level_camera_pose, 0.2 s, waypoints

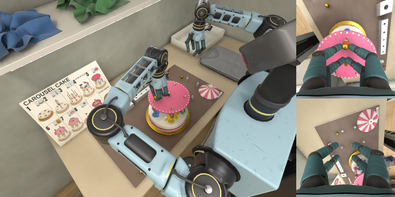R 229 546 757, 0 100 0, 48 0 -88, 31, tips 18 -24 131, 19 24 131, -19 24 131, -19 -24 131. L 19 578 469, 4 100 -3, -44 4 90, 12, tips 19 14 130, 19 -15 131, -19 -7 127, -19 6 127. Base. Camera 1664, -5 79 61, 100 6 0
R557636439500600500548500412031t500500500i500500500m500500500r500500500 L505644367504600497456504590012t500500500i500500500m500500500r500500500 B500500500

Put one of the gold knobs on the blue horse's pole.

R557637439500600500548500412032 L504647367506600496456506590000t500492497i500513495m500504498r500496498
